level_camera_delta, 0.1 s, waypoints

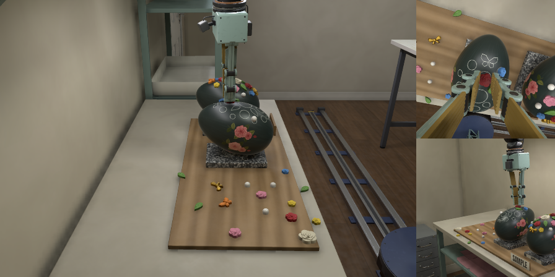R 59 348 1063, 1 100 9, -10 -9 99, 24. Base. Camera 1446, 0 43 90, 100 1 0

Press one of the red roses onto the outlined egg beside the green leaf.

R500503500500500500500 B500500500
